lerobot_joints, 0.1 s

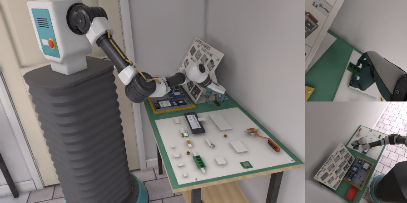R joints -7 44 92 12 -60 56, 401 -545 50, 1 -2 -100, 71 -70 2, 15, tips 17 25 106, 18 66 108, 7 44 66, -10 41 59, -22 41 54. Torso joints 436. Base. Camera -605 -1017 642, 66 59 -46, 63 -77 -7
{"j1.pos": -7.0, "j2.pos": 43.7, "j3.pos": 92.1, "j4.pos": 12.4, "j5.pos": -60.1, "j6.pos": 55.7, "grip.pos": 15, "thumb_x.pos": 17.2, "thumb_y.pos": 25.5, "thumb_z.pos": 106.2, "index_x.pos": 17.6, "index_y.pos": 66.3, "index_z.pos": 107.7, "middle_x.pos": 6.5, "middle_y.pos": 44.0, "middle_z.pos": 65.9, "ring_x.pos": -10.0, "ring_y.pos": 41.1, "ring_z.pos": 59.1, "little_x.pos": -21.8, "little_y.pos": 40.8, "little_z.pos": 53.8, "t1.pos": 435.8, "forward.pos": 0.0, "left.pos": 0.0, "turn_left.pos": 0.0}

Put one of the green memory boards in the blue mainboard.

{"j1.pos": -8.5, "j2.pos": 42.0, "j3.pos": 96.1, "j4.pos": 11.0, "j5.pos": -62.1, "j6.pos": 56.4, "grip.pos": 11, "thumb_x.pos": 17.0, "thumb_y.pos": 26.8, "thumb_z.pos": 105.2, "index_x.pos": 17.4, "index_y.pos": 61.3, "index_z.pos": 106.8, "middle_x.pos": 6.5, "middle_y.pos": 44.0, "middle_z.pos": 65.8, "ring_x.pos": -10.1, "ring_y.pos": 41.2, "ring_z.pos": 59.0, "little_x.pos": -21.4, "little_y.pos": 40.8, "little_z.pos": 53.7, "t1.pos": 435.8, "forward.pos": 0.0, "left.pos": 0.0, "turn_left.pos": 0.0}
